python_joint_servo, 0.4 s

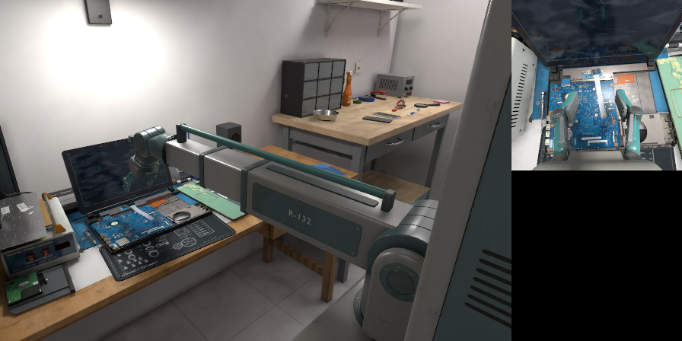R joints -7 92 110 114 -7 -54 -169, 871 81 135, 63 -2 -78, -3 -100 0, 62. Torso joints 543. Base. Camera -76 458 576, 67 -63 -38, -68 -73 1
arm.servo_j([-0.124, 1.613, 0.110, 0.114, -0.115, -0.946, -2.952])
arm.gripper.move(0.062)
torso.move(0.543)
base.move(0.000, 0.000, 0.000)

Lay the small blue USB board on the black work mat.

arm.servo_j([-0.123, 1.518, 0.129, 0.134, -0.116, -0.751, -2.977])
